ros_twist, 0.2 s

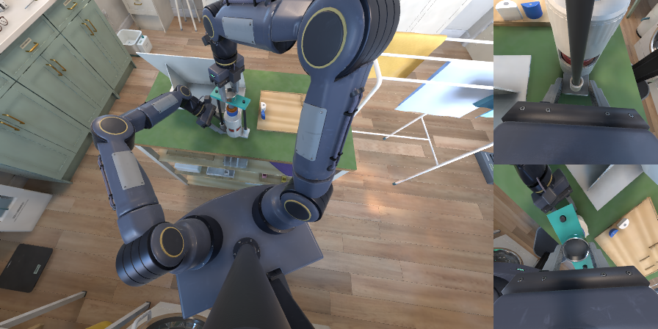R 490 -121 243, 0 0 -100, 45 -89 0, 51. L 524 -71 18, -40 -59 -70, -83 56 0, 51. Base. Camera 28 -20 699, 36 -13 -92, -34 -94 0

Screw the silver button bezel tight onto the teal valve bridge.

right_twist: {linear: {x: -0.001, y: -0.004, z: 0.000}, angular: {x: 0.00, y: 0.00, z: 0.33}}
right_gripper: {position: 0.041}
left_twist: {linear: {x: 0.000, y: 0.000, z: 0.000}, angular: {x: 0.00, y: 0.00, z: 0.00}}
left_gripper: {position: 0.041}
cmd_vel: {linear: {x: 0.000, y: 0.000}, angular: {z: 0.00}}
